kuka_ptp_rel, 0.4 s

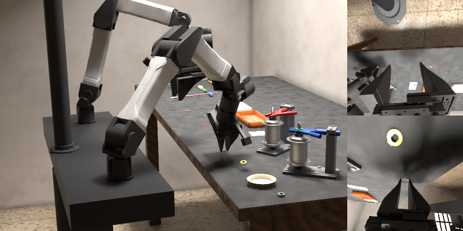R joints 31 45 83 34 62 -58, 453 -6 27, -1 54 -84, -100 -6 -2, 19. L joints 22 15 92 69 91 21, 353 170 173, 8 -1 -100, 2 100 -1, 75. Camera -180 -1650 568, 27 93 -24, 96 -28 -3

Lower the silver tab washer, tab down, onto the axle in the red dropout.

R: PTP_REL {A1 1.24, A2 -12.46, A3 6.80, A4 -10.53, A5 9.77, A6 23.93}
R: GRIP(8.6)
